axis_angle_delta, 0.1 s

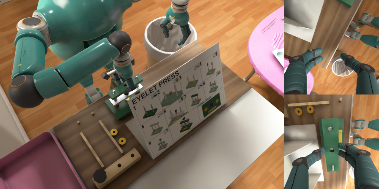R 414 -49 156, 2 0 -100, -100 -1 -2, 30, tips 0 -23 145, 12 23 146, -12 23 147. L 374 232 214, 0 0 -100, -93 -37 0, 46, tips 0 32 145, 12 -31 146, -12 -31 146. Base. Camera 834 -287 900, -40 31 -86, 60 80 1

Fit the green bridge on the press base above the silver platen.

right position: 0.0 0.0 0.1; gripper: 1.6; thumb: 0.0 0.1 0.0; index: 0.0 -0.1 0.0; middle: 0.0 -0.1 0.0
left position: 0.0 0.0 0.0; gripper: 4.6; thumb: 0.0 -0.1 0.0; index: 0.0 0.0 0.0; middle: 0.0 0.0 0.0
